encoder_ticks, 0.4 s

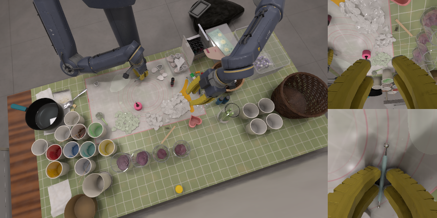R joints 34 5 -81 112 89 -139 15, 297 90 3, 0 0 -100, -76 -65 0, 6. L joints 70 66 -72 105 127 -85 -22, 550 341 258, 8 -47 -88, 99 16 0, 31. Camera 795 225 931, -29 -1 -96, 5 100 -3
2433,2107,1123,3319,3062,468,2221,6,2847,2804,1225,3238,3495,1085,1794,31

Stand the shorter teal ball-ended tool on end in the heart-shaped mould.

2416,2117,1086,3366,3070,443,2288,7,2848,2804,1225,3238,3495,1085,1795,30
